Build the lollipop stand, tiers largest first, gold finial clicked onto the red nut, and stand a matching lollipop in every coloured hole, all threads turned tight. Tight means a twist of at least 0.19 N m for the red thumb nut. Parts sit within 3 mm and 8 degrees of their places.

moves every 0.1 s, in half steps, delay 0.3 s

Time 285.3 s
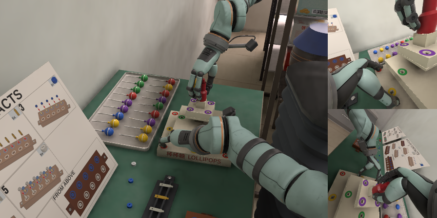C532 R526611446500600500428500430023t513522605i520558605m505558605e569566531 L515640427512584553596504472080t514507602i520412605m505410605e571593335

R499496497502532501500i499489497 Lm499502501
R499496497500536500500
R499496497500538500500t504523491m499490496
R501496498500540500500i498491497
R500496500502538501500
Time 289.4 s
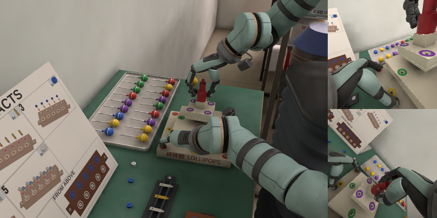C532 R526611446499600501404499528026t511520604i519562605m505556603e577592504 L515640427512584553596503472080t514507602i520412605m506411605e571593335

hold
hold
Lt494498500
hold
Lm498501501
hold
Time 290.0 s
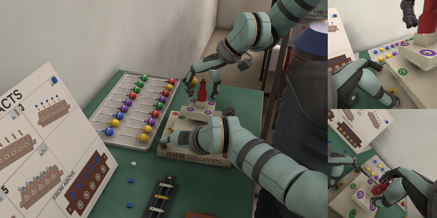C532 R526611446500600501404500528042t513512605i520567605m506567605e577593503 L515640427512584553596503472080t515507602i520412605m506411605e571593335

hold
hold
Lm497502500
hold
hold
hold
hold
Lm498501500
Lt493498500
hold
hold
hold
hold
hold
hold
Lm498501501
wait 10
Lt492498500
hold
Lm498502500
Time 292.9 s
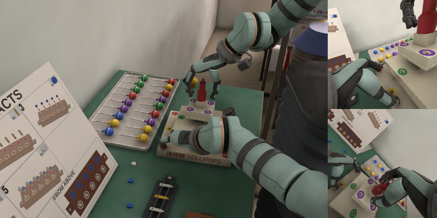C532 R526611446500600501404500528042t513512605i520567605m506567605e577593503 L515640427512584553596504472080t515507603i520412605m505410605e571593335

hold
hold
Lt492498499m498501500
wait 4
R502498501498498499500t499505500i500496500m500496500 Lt493498500
R502498501497492501500t500504499i500499500m500499500
R500498500497466501500t500510499i500495500m500496500 Lm499502501
R500496500500438500500t499500500i500500501m500500501
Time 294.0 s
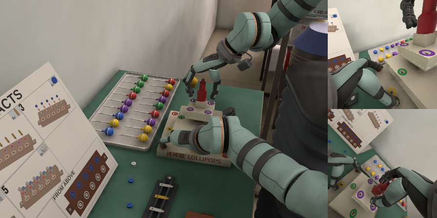C532 R526611446500600501404500528042t513512605i520567605m506567605e577593503 L515640427512584553596503472080t514507602i520412605m505410605e571593335

R502496501500424500500t500506499i500496499m500496499
R502496501498422499500t500498500i500499500m500499500
R500496500498422499500
R500496500498426499500
R500496500498456499500
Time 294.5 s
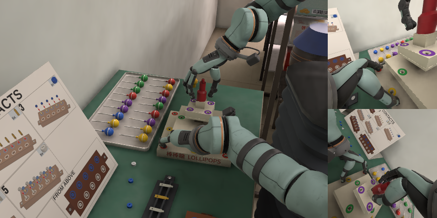C532 R526612446500600500401500488032t513518604i520563605m506563605e572581519 L515640427512584553596503472080t514507603i520412605m505410605e571593335

hold
R501496498500498500500
hold
hold
hold
